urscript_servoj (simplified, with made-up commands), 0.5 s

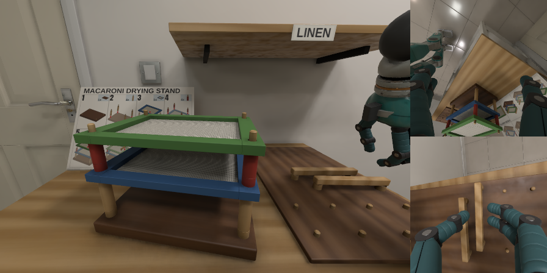R joints 38 111 -47 126 -106 75 68, 312 -525 123, 6 -41 -91, -88 41 -25, 27, tips 0 -23 146, 12 22 146, -12 21 146. L joints 68 77 -35 96 -77 102 43, 455 323 255, 2 -24 -97, 99 10 -1, 126, tips 0 76 146, 12 -74 147, -12 -75 146. Torso joints 481. Base. Head -25 18. Camera 193 -39 261, 86 -40 -30, -42 -91 0
right: servoj([0.6564, 1.9371, -0.8173, 2.1970, -1.8448, 1.3165, 1.1805])
right: rq_move(200)
right: set_thumb([0.000, -0.023, 0.146])
right: set_index([0.012, 0.022, 0.146])
right: set_middle([-0.012, 0.021, 0.146])
left: servoj([1.1891, 1.3448, -0.6062, 1.6670, -1.3380, 1.7721, 0.7500])
left: rq_move(0)
left: set_thumb([0.000, 0.076, 0.146])
left: set_index([0.012, -0.074, 0.147])
left: set_middle([-0.012, -0.075, 0.146])
set_torso([0.481])
set_base([0.000, 0.000, 0.0000])
set_head([-0.4332, 0.3087])

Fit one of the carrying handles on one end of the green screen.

right: servoj([0.6510, 1.9216, -0.8183, 2.1955, -1.8663, 1.3245, 1.2074])
right: set_thumb([0.000, -0.023, 0.145])
right: set_middle([-0.012, 0.022, 0.146])
left: rq_move(1)
left: set_thumb([0.000, 0.076, 0.145])
left: set_middle([-0.012, -0.074, 0.147])
set_base([0.000, 0.000, 0.0002])
set_head([-0.4310, 0.3096])
